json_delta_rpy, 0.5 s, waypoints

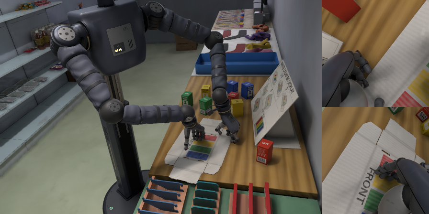R 372 109 26, 2 -18 -98, -31 93 -18, 92, tips 15 -7 124, 21 101 125, 7 99 125, -12 102 122, -28 101 104. L 462 254 10, -33 -3 -94, -94 -8 33, 32, tips 16 -16 107, 15 -84 108, 6 -43 75, -10 -40 66, -21 -39 59. Base. Camera 1106 -624 825, -68 54 -49, 67 74 -12

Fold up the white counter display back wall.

{"right": {"position": {"x": 4.9, "y": -6.6, "z": -19.8}, "rotation": {"roll": -4.3, "pitch": -0.5, "yaw": -0.9}, "grip": 1.00, "thumb": {"thumb_x": 0.2, "thumb_y": 0.1, "thumb_z": 0.3}, "index": {"index_x": 0.1, "index_y": 0.7, "index_z": 0.1}, "middle": {"middle_x": -11.7, "middle_y": 15.5, "middle_z": 0.0}, "ring": {"ring_x": -0.1, "ring_y": 0.0, "ring_z": 0.0}, "little": {"little_x": 0.0, "little_y": 0.1, "little_z": 0.2}}, "left": {"position": {"x": -4.6, "y": -1.5, "z": 8.2}, "rotation": {"roll": -0.4, "pitch": 4.3, "yaw": -0.1}, "grip": 0.17, "thumb": {"thumb_x": -0.1, "thumb_y": 0.0, "thumb_z": -0.1}, "index": {"index_x": 2.1, "index_y": 14.6, "index_z": -2.9}, "middle": {"middle_x": 0.0, "middle_y": 0.0, "middle_z": 0.1}, "ring": {"ring_x": -0.1, "ring_y": -0.1, "ring_z": 0.0}, "little": {"little_x": 0.4, "little_y": 0.0, "little_z": 0.7}}}
